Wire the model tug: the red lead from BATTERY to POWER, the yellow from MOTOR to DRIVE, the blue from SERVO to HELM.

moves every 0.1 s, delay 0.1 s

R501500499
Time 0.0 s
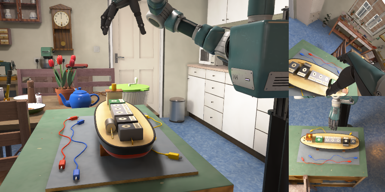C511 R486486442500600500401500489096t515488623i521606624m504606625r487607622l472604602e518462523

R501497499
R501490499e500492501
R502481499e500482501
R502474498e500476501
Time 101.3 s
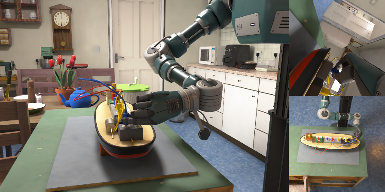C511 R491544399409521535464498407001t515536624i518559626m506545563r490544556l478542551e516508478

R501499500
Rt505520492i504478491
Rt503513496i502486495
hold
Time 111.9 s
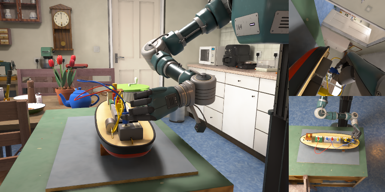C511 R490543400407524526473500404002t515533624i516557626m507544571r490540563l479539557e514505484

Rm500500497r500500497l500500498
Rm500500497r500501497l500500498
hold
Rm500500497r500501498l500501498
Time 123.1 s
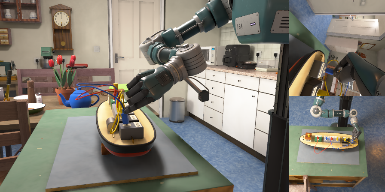C511 R490539400422559521473498404000t512541623i517548625m506545563r490543556l478541551e511501492

hold
R500500502t509517492i504482488
R501495502
R501494502
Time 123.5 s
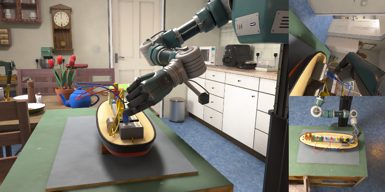C511 R491541400423560522473499404000t509552618i519536620m506545563r490543556l478541551e512502492

Rt508513495i502489493
R501499500t507507498i501494497m500500501r500500501
Rt507498502i499505503m500500502r500499502l501500501
Rt506494503i498510504m500500501r500500501
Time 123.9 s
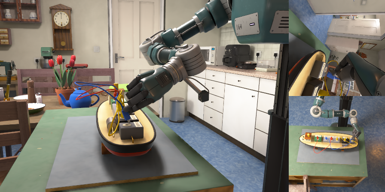C511 R490540401423560522472500404000t509551620i519536620m506545563r490543556l478541551e512501492

Rt506492505i499511504m500499503r500499503l501499502
Ri499510503m500499505r500499504l500499504
Rt506493504i499510502m500499506r500498505l500498504
Ri499510502m500500505r500499505l500499504
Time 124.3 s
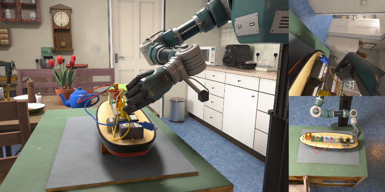C511 R490540401423560522472499404000t508547622i519541622m506544566r490542559l479541554e512501492

R502500498i500510502m500500504l501499503
Rt507504499i501498499m500500501r500500501l501500501
Rt508515494i503486494m500500498r500500498l501501499
Rt509520490i504481490m500500497r500500497l501500497
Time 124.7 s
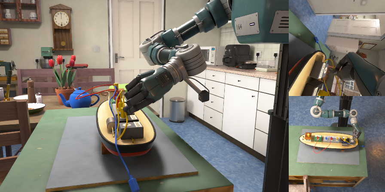C511 R491540401423560522472499404000t508547622i519542621m506544572r490541564l479539558e512501492

Rt509520490i504482490m500500497r500500497l500500498
Ri504484490m500500497r500500497l500500498
Rt509519490i503484490m500500497r500500497l500501498
Rt509520490i504483489m500500497l501501498
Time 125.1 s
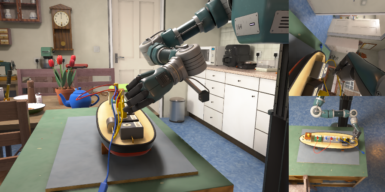C511 R491540401423560522472499404000t509551620i519537620m506544569r490540561l479540555e512501492

Rt505490505i498514505r500501499l500501499
Rm500499502r500501503l500500502
Rt505491505i499513504m500499504r500500505l500499504
R502499499t507500501i501504501m500500502r500500502l500500502
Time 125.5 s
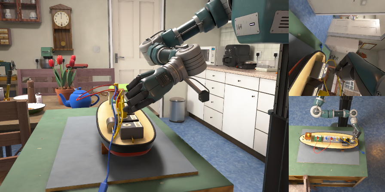C511 R491540401423560522472499404000t508548622i519540621m506544567r490541559l478541554e512501492

R506497498500501500500t506495502i500509503m500500502r500500501l501500501
R510494496498502499500t505485502i499519504m500499503r500500502l500500502
R515492492496506497500t505479503i498525504m500499504r500499503l500500502
R516492489493510496500t504479503i498523503m500500504r500499503l500500502
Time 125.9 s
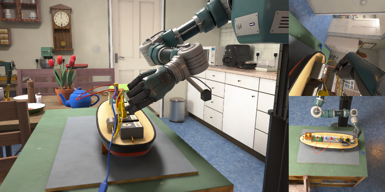C511 R493539400424561522471499404000t508547623i519545621m506544571r490541563l479540557e512502491

R515493484491513495500t502489501m500500502r500500502
R511497482490515494500i499503500l500499501
R507499480489516493500t501499499
R504501479489516493500t501500499i499500501e511512472
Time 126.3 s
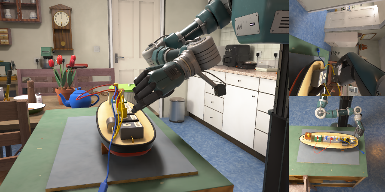C511 R498537395432569527455491411014t513527626i517567624m506544574r490540566l478540559e515508482

R501503479489516493500t501500499l501500500
R499504479489516494500
R497505479489516494500t501500500i499499500
R496506480489515494500t501500500
